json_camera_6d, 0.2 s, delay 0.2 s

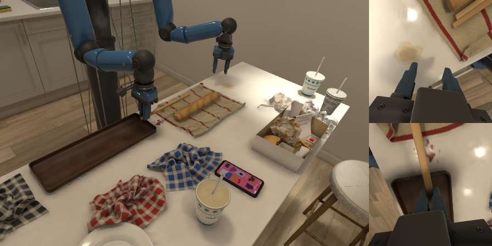R -154 -31 925, -9 78 62, 73 48 -49, 11. L 184 -272 1240, -9 78 62, -100 -5 -9, 50. Base. Camera 1560, 9 -77 -63
{"right": {"position": [-0.154, -0.031, 0.925], "rotation": [0.673, -0.414, 0.613, 0.734, 0.475, -0.485], "gripper": 0.011}, "left": {"position": [0.184, -0.272, 1.240], "rotation": [0.038, 0.625, -0.780, -0.995, -0.045, -0.085], "gripper": 0.050}, "base": [0.000, 0.000, 0.000]}

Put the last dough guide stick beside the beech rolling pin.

{"right": {"position": [-0.104, -0.056, 0.966], "rotation": [0.673, -0.419, 0.609, 0.735, 0.474, -0.485], "gripper": 0.007}, "left": {"position": [0.184, -0.272, 1.240], "rotation": [0.038, 0.624, -0.780, -0.995, -0.046, -0.085], "gripper": 0.050}, "base": [0.000, 0.000, 0.000]}
